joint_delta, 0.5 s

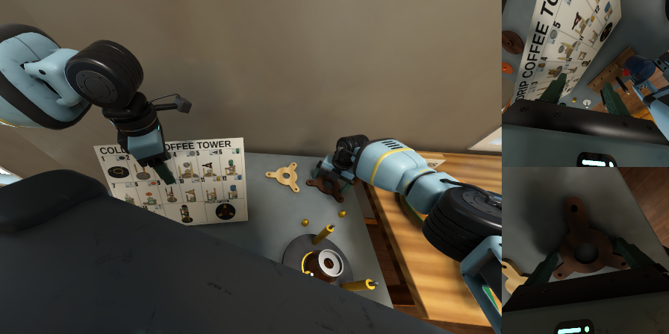R joints 96 9 -101 40 -90 70 -131, 627 -144 773, 0 0 -100, -28 -96 0, 110. L joints 138 73 -104 138 103 -92 18, 324 300 1043, 0 0 -100, -72 -70 0, 68. Torso joints 449. Base. Head 20 52. Camera 159 26 1357, 58 21 -78, 34 -94 0

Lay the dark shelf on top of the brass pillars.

R506507500515500504508476 B500500500
